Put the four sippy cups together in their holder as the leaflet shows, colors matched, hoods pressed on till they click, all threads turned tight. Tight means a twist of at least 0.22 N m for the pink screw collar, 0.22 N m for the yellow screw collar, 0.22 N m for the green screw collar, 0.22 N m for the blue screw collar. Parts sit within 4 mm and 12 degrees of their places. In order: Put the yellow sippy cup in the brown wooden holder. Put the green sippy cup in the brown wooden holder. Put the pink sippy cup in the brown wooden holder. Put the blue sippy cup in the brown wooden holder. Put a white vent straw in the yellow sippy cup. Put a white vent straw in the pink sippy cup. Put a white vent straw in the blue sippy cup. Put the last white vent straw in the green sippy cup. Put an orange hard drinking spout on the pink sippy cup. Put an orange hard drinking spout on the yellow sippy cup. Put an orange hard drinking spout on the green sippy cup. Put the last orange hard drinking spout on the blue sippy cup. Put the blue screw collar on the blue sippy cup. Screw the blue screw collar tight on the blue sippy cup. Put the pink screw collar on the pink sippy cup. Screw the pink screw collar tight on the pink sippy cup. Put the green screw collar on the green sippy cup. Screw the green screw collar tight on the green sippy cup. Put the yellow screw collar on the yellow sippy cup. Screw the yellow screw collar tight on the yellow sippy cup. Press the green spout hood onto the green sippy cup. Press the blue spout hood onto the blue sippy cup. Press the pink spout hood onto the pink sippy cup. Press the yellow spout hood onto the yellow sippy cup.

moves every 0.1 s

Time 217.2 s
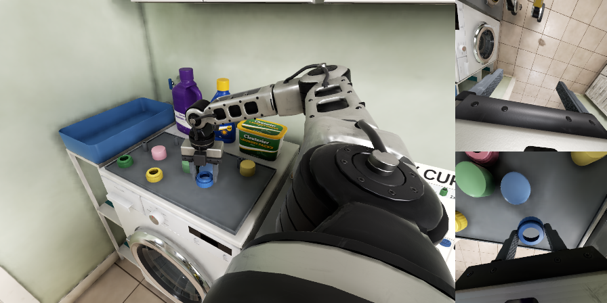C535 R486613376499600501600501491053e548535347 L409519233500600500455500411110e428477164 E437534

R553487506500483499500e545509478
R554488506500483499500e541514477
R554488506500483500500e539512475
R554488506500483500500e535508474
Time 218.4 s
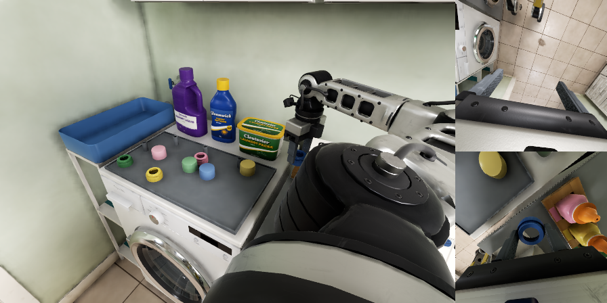C535 R555596380499600500578501562053e587543315 L409519233500600500455500411110e428476164 E437534

R553488490500483499500e513497477
R553487489500482499500e512496476
R553488488500482500500e510497478
R553489488500483500500
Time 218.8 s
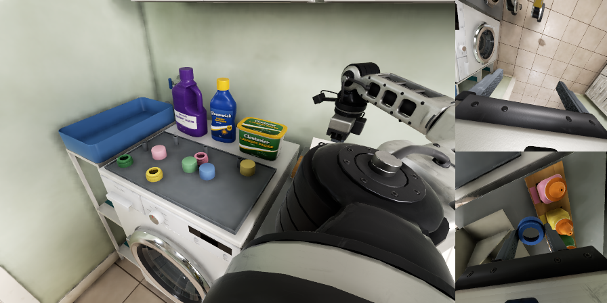C535 R575591376500600500562500578053e592542305 L409519233500600500455500411110e428476164 E437534

R553490488500483500500
R553491488500483499500
R553494488500482499500e503496490
R554496488500482499500e502497494 Le500500500
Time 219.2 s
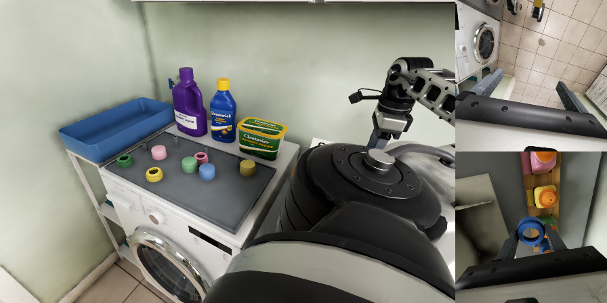C535 R601587371499600500537500593053e594539299 L409519233500600500455500411110e428477164 E437534

R554499488500482500500e501495498
R554499488500483499500e500494503
R551499489500483499500e498493509
R547500489500484499500e496496513
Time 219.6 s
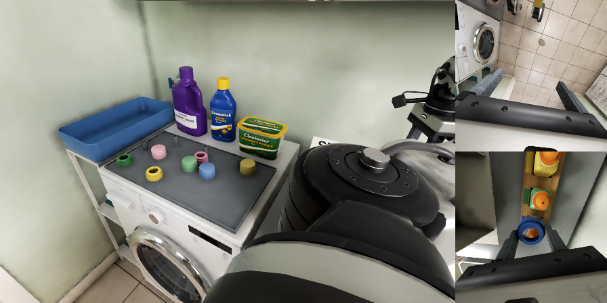C535 R621586366499600500516500599053e594536300 L409518233500600500455500411110e429476165 E437534

R535500492500488499500
R522501496500493499500
R511500499500496499500
R505500500
